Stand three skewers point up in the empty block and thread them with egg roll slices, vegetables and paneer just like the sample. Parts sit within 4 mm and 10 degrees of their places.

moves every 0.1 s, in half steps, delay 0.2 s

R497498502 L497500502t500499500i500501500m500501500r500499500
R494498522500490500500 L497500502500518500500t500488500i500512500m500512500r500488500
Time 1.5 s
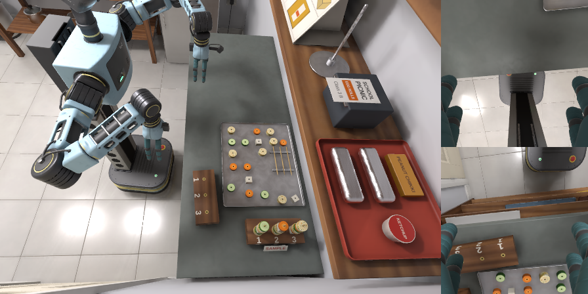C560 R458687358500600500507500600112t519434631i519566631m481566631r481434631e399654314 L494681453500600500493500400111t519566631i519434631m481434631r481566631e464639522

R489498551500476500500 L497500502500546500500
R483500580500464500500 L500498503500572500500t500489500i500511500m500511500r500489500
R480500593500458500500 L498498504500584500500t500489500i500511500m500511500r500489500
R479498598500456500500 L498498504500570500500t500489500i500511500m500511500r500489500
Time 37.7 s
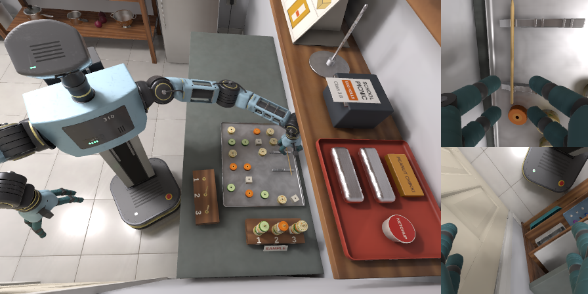C560 R390686291500600500559500581112t519434631i519566631m481566631r481434631e314639289 L604733382523597501403523497027t519522631i519478631m481478631r481522631e522678415

hold
hold
L496498498
L496498498
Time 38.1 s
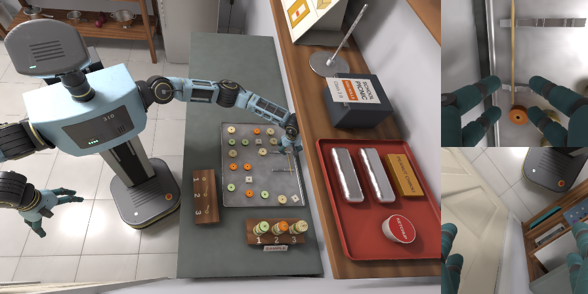C560 R390686291500600500558500581112t519434631i519566631m481566631r481434631e314639289 L604733382523597501403523497027t519522631i519478631m481478631r481522631e522678415

hold
hold
hold
B504497501
B513493502
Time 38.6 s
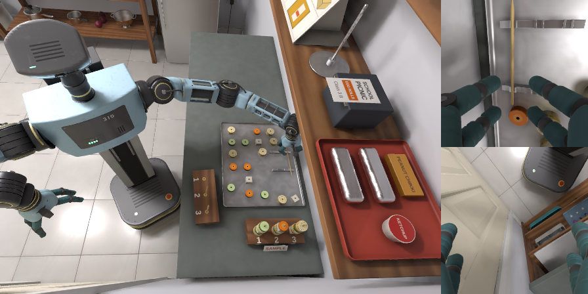C560 R390686291500600500558500581112t519434631i519566631m481566631r481434631e314639289 L604733381524597501403524497027t519522631i519478631m481478631r481522631e522678415

B520489502
B517490502
hold
hold
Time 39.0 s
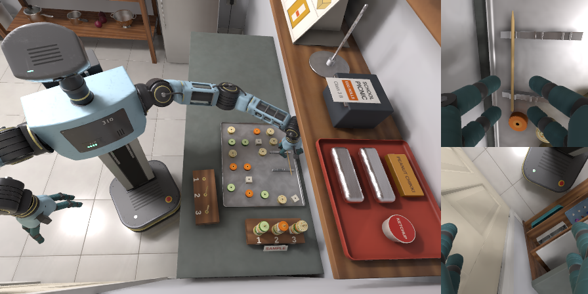C560 R391686285500600500558500581112t519434631i519566631m481566631r481434631e315639283 L604733376524597501403524497027t519522631i519478631m481478631r481522631e522678410

L496496518497500500500
hold
hold
hold
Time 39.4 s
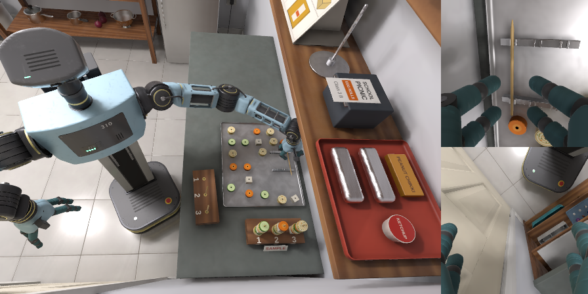C560 R390686285500600500558500581112t519434631i519566631m481566631r481434631e314639281 L604733376524597500403524497027t519522631i519478631m481478631r481522631e522678409

hold
L496496501
hold
hold
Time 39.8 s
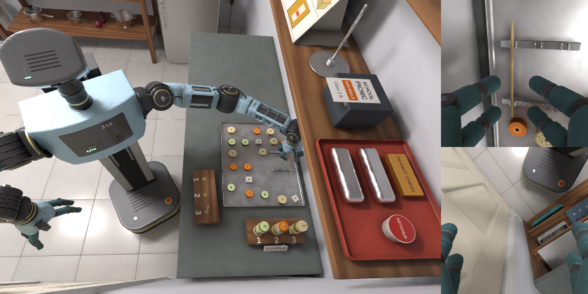C560 R391687283500600501558500581112t519434631i519566631m481566631r481434631e315639281 L604733375523597501403523497027t519522631i519478631m481478631r481522631e522678408

hold
hold
L506514498t500497500i500503500m500503500r500497500
L514534499t500495500i500504500m500505500r500495500
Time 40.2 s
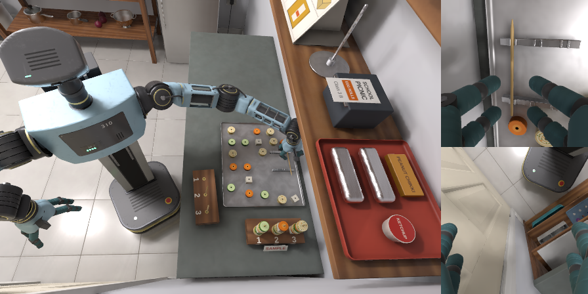C560 R391686284500600500558500581112t519434631i519566631m481566631r481434631e315639281 L604733375523597501403523497027t519522631i519478631m481478631r481522631e522678409

L522566499i500504500
L523586500t500495500i500504500m500504500r500495500
L517576500t500495500i500504500m500504500r500495500
L507548500t500495500i500504500m500504500r500495500
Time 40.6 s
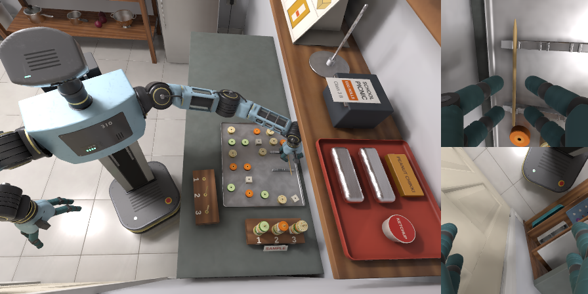C560 R391686284500600500558500581112t519434631i519566631m481566631r481434631e315639281 L607740375523597500403523497019t519518631i519482631m481482631r481518631e522680404

L502520499t500495500i500504500m500504500r500495500
Lt500495500i500504500m500504500r500495500
Lt500495500i500504500m500504500r500495500
Lt500495500i500504500m500504500r500495500
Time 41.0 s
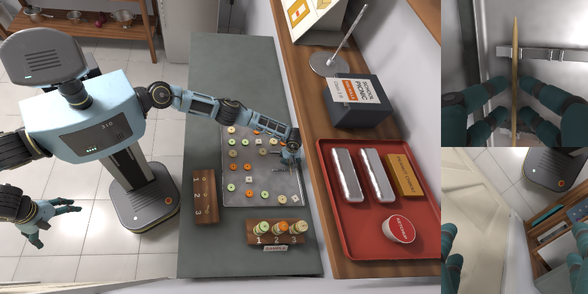C560 R391686284500600500558500581112t519434631i519566631m481566631r481434631e315639281 L608749375523597501403523497009t519512631i519486631m481486631r481512631e523682395

Lt499500500i500504500m500504500r500495500
Lt500501500i500504500m500504500r500499500
Lt500498499i500501500m500501500r500498499
Lt500494498i500504498m500505498r500493497
L496492501t500492497i500506497m500506497r500491496
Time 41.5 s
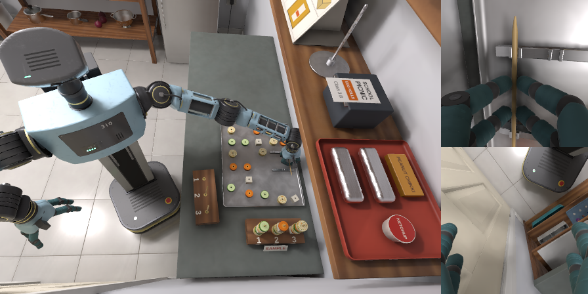C560 R391686284500600500558500581112t519434631i519566631m481566631r481434631e315639281 L608749375523597501403523497003t518510631i519490631m481490631r481509632e523682394

L494486502t500494498
L492474503m500506497
L490468503i500507497m500507497
L491472502
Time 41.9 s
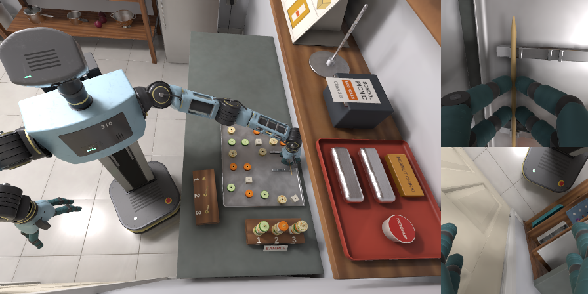C560 R391686284500600500558500581112t519434631i519566631m481566631r481434631e315639281 L608748375523597501403523497001t518507631i519490631m481490631r481508631e523682395

L493484500
hold
hold
hold
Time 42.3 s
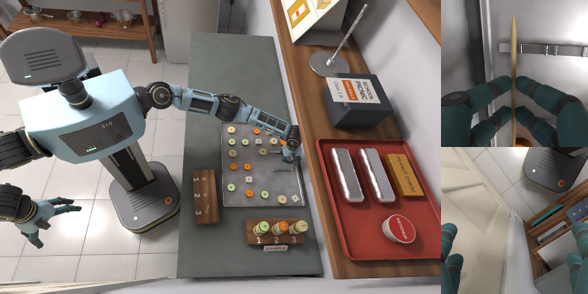C560 R391686284500600500558500581112t519434631i519566631m481566631r481434631e315639281 L608744375524597501403524497001t518507631i519490631m481490631r481508631e522681400

hold
hold
hold
L497496502
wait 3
L490476500
L482454499
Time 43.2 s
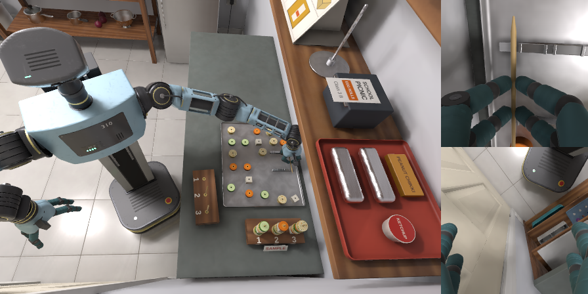C560 R391686284500600500558500581112t519434631i519566631m481566631r481434631e315639281 L607744375523597501403523497001t518507631i519490631m481490631r481508631e522681400

L460432490
L436428478
L411442462
L394462450
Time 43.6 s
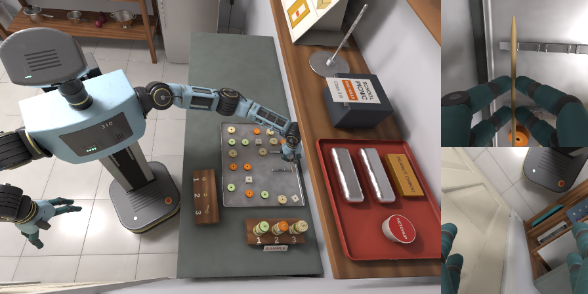C560 R391686284500600500558500581112t519434631i519566631m481566631r481434631e315639281 L604736374524597501403524497001t518507631i519490631m481490631r481508631e522680406

L385480441
L383488438
L383492438
L381492439
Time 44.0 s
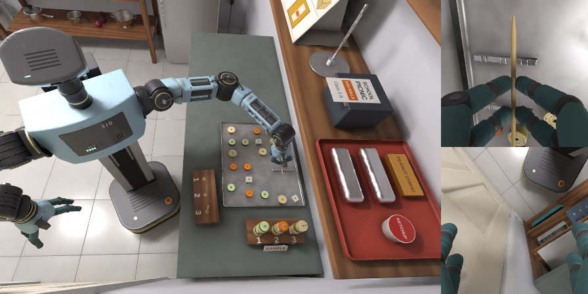C560 R391686284500600500558500581112t519434631i519566631m481566631r481434631e315639281 L588730366525597501403525497001t518507631i519490631m481490631r481508631e520671418

L383492441
L385492441
L396492446
L411494452
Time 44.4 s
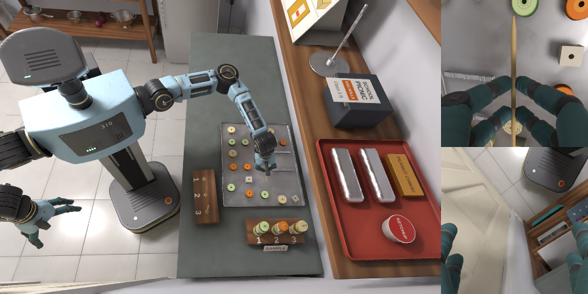C560 R391686284500600500558500581112t519434631i519566631m481566631r481434631e315639281 L568729355524597501403524497001t518507631i519490631m481490631r481508631e519664422

L441494469
L469496486
hold
hold
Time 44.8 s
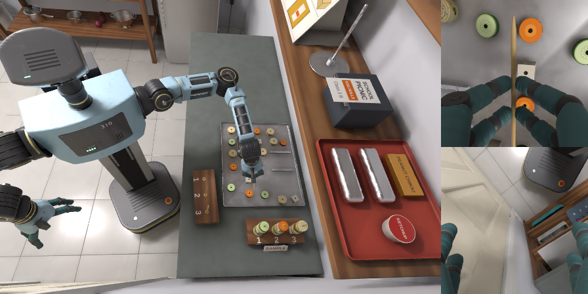C560 R391686283500600500558500581112t519434631i519566631m481566631r481434631e315639281 L555728348524597501403524497001t518507631i519490631m481490631r481508631e520667421

hold
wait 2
L497500500
hold
L498500501
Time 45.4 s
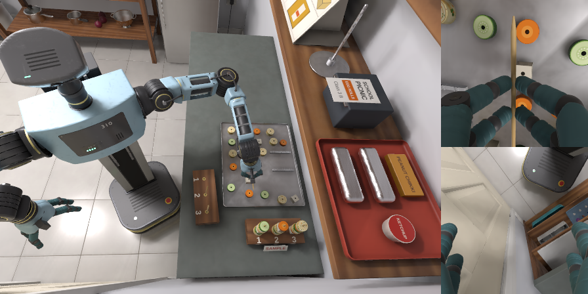C560 R391686284500600500558500581112t519434631i519566631m481566631r481434631e315639281 L554728348523597501403523497001t518507631i519490631m481490631r481508631e520668421

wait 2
L499500498
L498498494500502500500 B499501501
L498498487e501538484 B497501503
L497498480e500548480 B495502505
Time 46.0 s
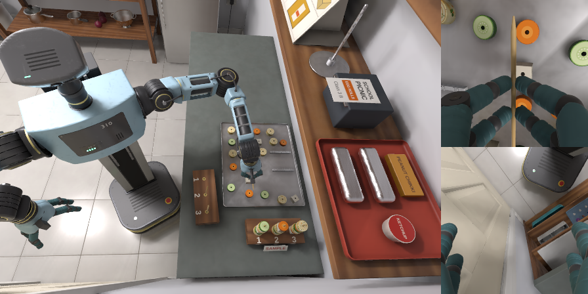C560 R391686284500600500558500581112t519434631i519566631m481566631r481434631e315639281 L554728348523597501403523497001t518507631i519490631m481490631r481508631e520668420

L497500472500502500500e501556469 B493503506
L498498464500504500500 B492504507
L499500456 B491504509
L497500447499506498500 B489504510
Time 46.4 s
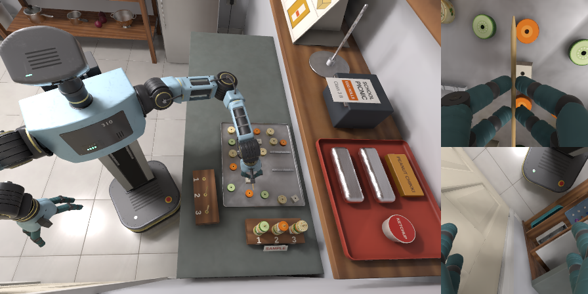C560 R392686285500600500557500582112t519434631i519566631m481566631r481434631e316639282 L554728348523597501403523497001t518507631i519490631m481490631r481508631e519674421

L497498440499506498500t501496499i499508497r499494498 B488504511
L495498436500506497500 B487505512
L494498432502506499500 B486506513
L497498427499506498500 B485506514
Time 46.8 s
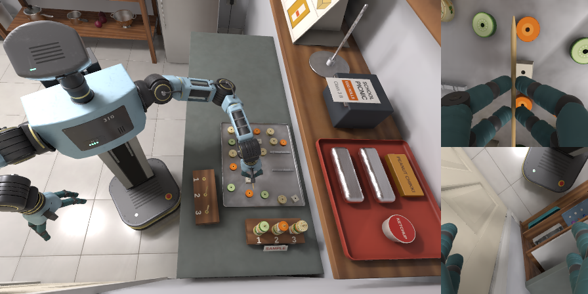C560 R393686290500600500555500584112t519434631i519566631m481566631r481434631e317639284 L555728348523597501403523497001t518507631i519490631m481490631r481508631e518683421

L498498424499508498500 B485506514
L496498422499508498500 B485506514
L494498419500508500500 B485507514
L494498419500508500500 B485507515
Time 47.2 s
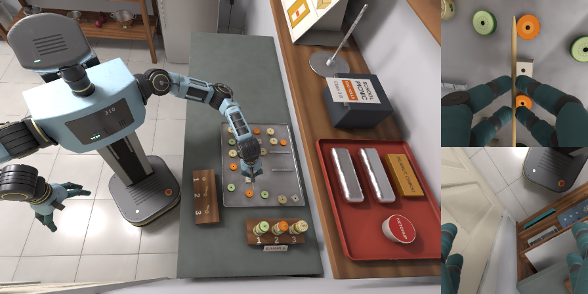C560 R396686296500600500551500586112t519434631i519566631m481566631r481434631e320639288 L555728349523597501403523496001t519508632i519491631m481491631r481508631e516688419

L495498421499508498500 B484506515
L496498422499508498500 B485506514
L494496426499506498500 B485506513
L496496428499506498500 B486506513
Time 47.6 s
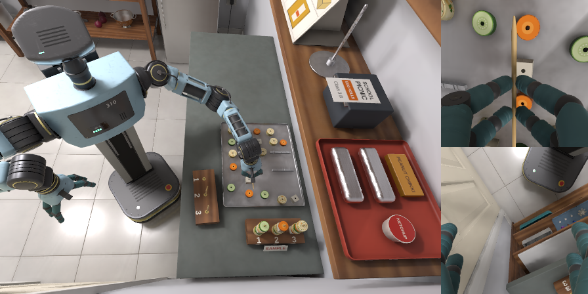C560 R398686303500600500547500588112t519434631i519566631m481566631r481434631e323639291 L555728349523597502403523497001t519508632i519491631m481491631r481508631e513690417

L496500432499506498500 B487505512
L497498440499506498500 B489505511
L498500444499506498500 B489504510
L498498451 B490504509
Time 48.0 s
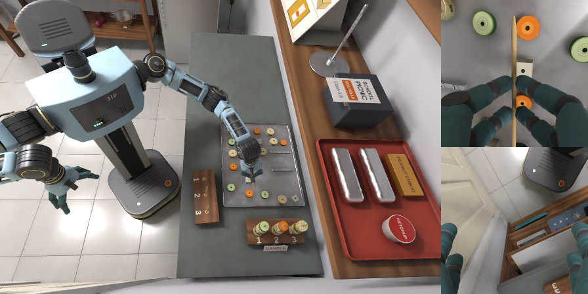C560 R400686310500600500544500590112t519434631i519566631m481566631r481434631e325639295 L555728349523597501403523497001t519508632i519491631m481491631r481508631e509689416

L497498460499504498500t499495498i500507497r500492497 B492503508
L497496467499504498500 B494503506
L497500472 B495502505
L498498481500502500500 B497502503
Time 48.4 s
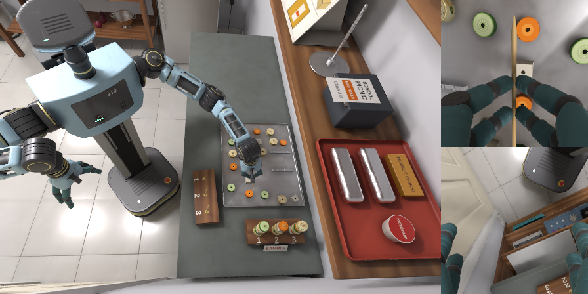C560 R400686314500600500542500591112t519434631i519566631m481566631r481434631e326639297 L555728348524597501403524497001t519508632i519491631m481491631r481508631e506687415

L497498490
hold
hold
hold
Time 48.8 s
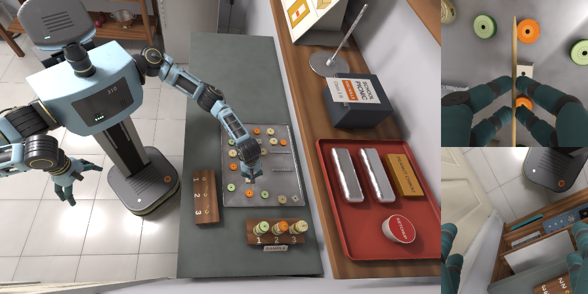C560 R401686316500600500541500591112t519434631i519566631m481566631r481434631e327639298 L555728348524597501403524497001t518508632i519491631m481491631r481508631e505685414

hold
hold
L475490504483500500500
L452480503463502501500
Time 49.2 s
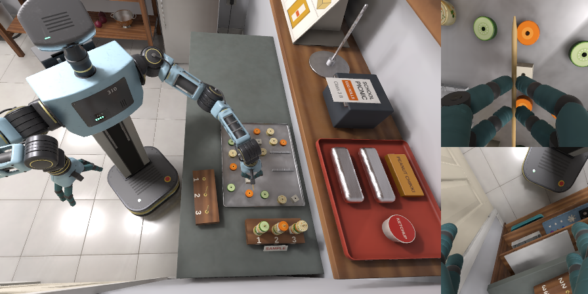C560 R401686316500600500541500591112t519434631i519566631m481566631r481434631e327639298 L555728347524597501403524497001t518508632i519491631m481491631r481508631e505685413

L430474508446502501500
L423470511434502502500
L420470510428502502500
L422470509427504503500e470542633
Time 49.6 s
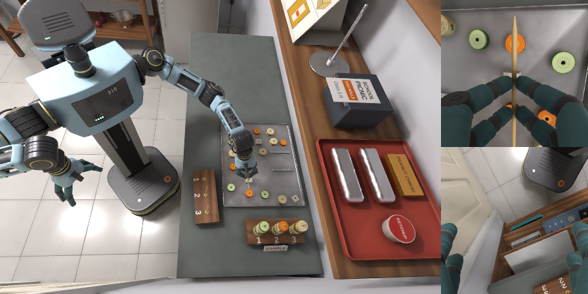C560 R401686315500600501541500591112t519434631i519566631m481566631r481434631e327639298 L547725347524595481403523493001t518508632i519491631m481491631r481508631e506690424

L423472508427504503500e461536630
L425474507425504504500e451530625
L426476506424504502500e444524618
L425476504424504502500e434526605
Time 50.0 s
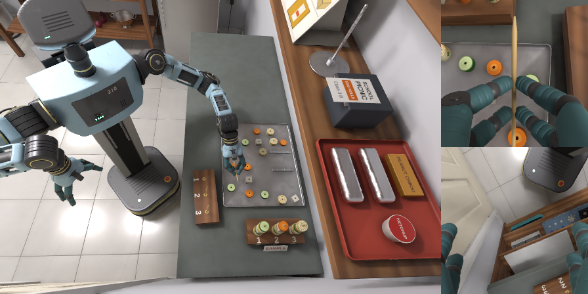C560 R401686316500600500541500591112t519434631i519566631m481566631r481434631e327639298 L534720347523579443403518486001t518508632i519491631m481491631r481508631e502698446

L425480504424504502500e423532591
L422484504424504502500
L418496502423504501500
L414508502426504501500
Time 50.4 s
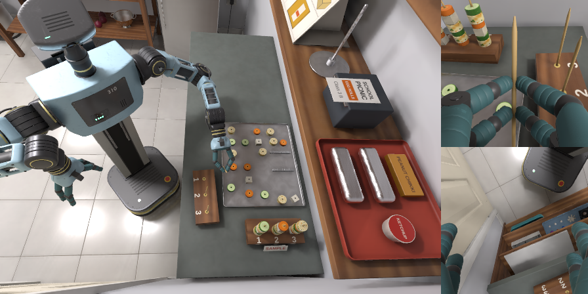C560 R401686316500600500541500591112t519434631i519566631m481566631r481434631e327639298 L522716347520548414402510482001t518508632i519491631m481491631r481508631e492702465

L414524502436502501500
L418534502448500501500
L441530502467500500500
hold
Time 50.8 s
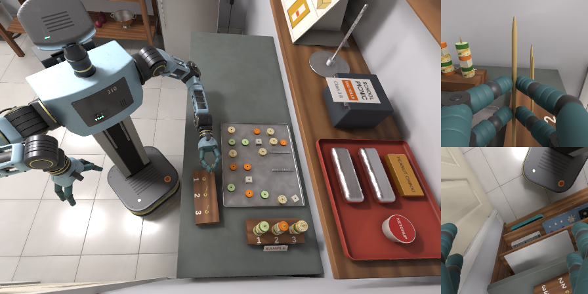C560 R401686316500600500541500591112t519434631i519566631m481566631r481434631e327639298 L508717346518510402402502482001t518508632i519491631m481491631r481508631e478708473

hold
hold
hold
hold
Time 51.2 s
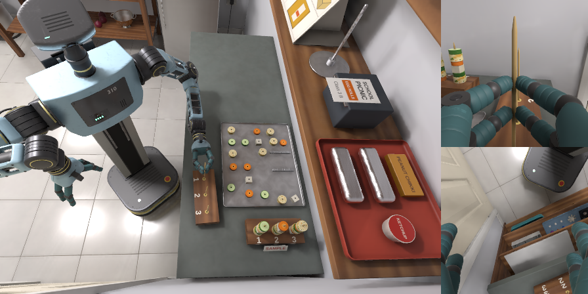C560 R401686316500600500541500591112t519434631i519566631m481566631r481434631e327639298 L502720346519500402402500481001t518508632i519491631m481491631r481508631e475709474

L497502502
L495506504
L495510504
L496512505t501495497i499506497m499505498r499492496
L496512505
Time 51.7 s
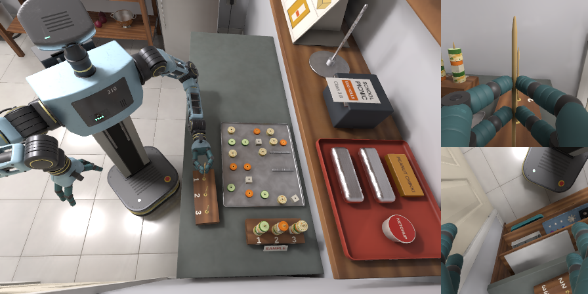C560 R401686316500600500541500591112t519434631i519566631m481566631r481434631e327639298 L502720346518500402402500482001t518508632i519491631m481491631r481508631e475709474

L498512504
L498512501
L499512498
L500510497
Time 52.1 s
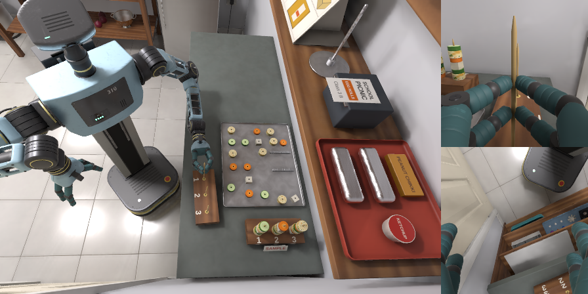C560 R401686316500600500541500591112t519434631i519566631m481566631r481434631e327639298 L502722347518500402402500482001t519507631i519491630m481490631r481507631e475709475

L501508494
L501508494
L499508496
L499508498
